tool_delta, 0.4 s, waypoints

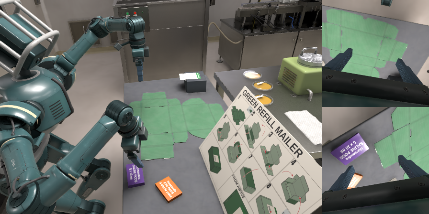R -96 556 586, 19 94 29, 8 -31 95, 110. L -114 432 946, 0 100 0, -6 0 100, 110. Base. Camera 648, -3 55 84, 100 5 0

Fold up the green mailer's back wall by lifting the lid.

R474584498526480476500 L500500500
